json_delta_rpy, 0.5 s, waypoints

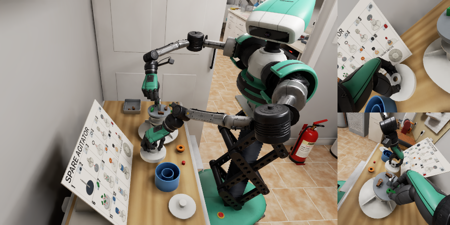R 521 -12 186, -21 5 -98, 22 98 0, 0, tips 15 36 124, 17 57 126, 6 45 65, -10 42 57, -22 41 52. L 540 216 87, 1 1 -100, -100 0 -1, 30, tips 14 -23 125, 24 -68 125, 6 -68 125, -10 -43 56, -22 -42 51. Base. Camera 570 923 751, -10 -83 -56, -99 8 6

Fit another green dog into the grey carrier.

{"right": {"position": {"x": -0.2, "y": -0.1, "z": -5.1}, "thumb": {"thumb_x": 1.9, "thumb_y": 8.0, "thumb_z": -2.9}, "index": {"index_x": 0.7, "index_y": -8.9, "index_z": -3.1}, "middle": {"middle_x": 0.0, "middle_y": 0.1, "middle_z": 0.0}, "ring": {"ring_x": -0.1, "ring_y": 0.2, "ring_z": 0.0}, "little": {"little_x": 0.3, "little_y": 0.0, "little_z": -0.1}}, "left": {"position": {"x": -0.6, "y": 0.0, "z": -0.2}, "grip": 0.16, "thumb": {"thumb_x": 1.0, "thumb_y": -17.0, "thumb_z": -3.9}, "index": {"index_x": -1.1, "index_y": 11.7, "index_z": -3.6}, "middle": {"middle_x": 0.0, "middle_y": 5.6, "middle_z": -1.7}, "ring": {"ring_x": -0.2, "ring_y": -0.3, "ring_z": -0.3}, "little": {"little_x": 0.7, "little_y": 0.8, "little_z": -0.3}}}
